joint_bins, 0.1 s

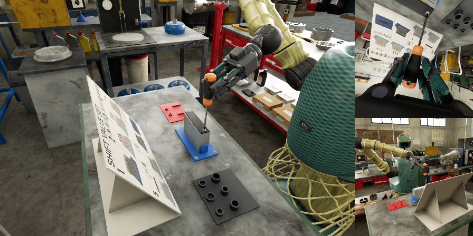R joints 149 36 61 135 -118 -55 -84, 628 -3 262, 85 27 -46, -30 95 0, 32. Torso joints 481. Camera 876 511 554, -21 -78 -59, -97 26 1

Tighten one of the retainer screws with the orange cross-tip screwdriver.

128 122 129 127 132 117 137 0 129
